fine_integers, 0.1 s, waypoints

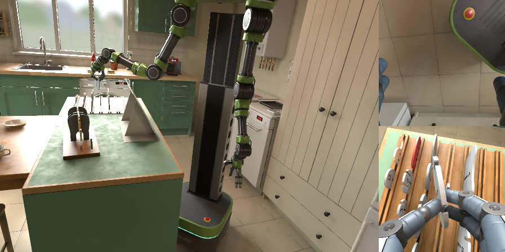R 171 -829 1089, -38 -43 -82, -84 52 11, 0, tips 0 -7 144, 12 10 146, -12 10 146. L 145 265 629, 8 6 -100, -82 -56 -10, 126, tips 0 75 145, 12 -74 147, -12 -74 147. Base. Camera 1456 514 1427, -86 -39 -34, -44 89 9
17118,-82856,108927,12784,-22067,2600,0,0,-716,14403,1152,967,14587,-1151,978,14609,14461,26549,62860,-27026,14246,-668,12610,0,7517,14543,1151,-7408,14653,-1151,-7408,14653,0,0,0

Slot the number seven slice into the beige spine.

26077,-75404,110218,15637,-20418,3512,0,0,1285,13303,1151,-834,13680,-1152,-922,13610,14516,26611,62819,-27045,14168,-701,12610,0,7519,14543,1151,-7410,14652,-1151,-7410,14652,9,-15,-4
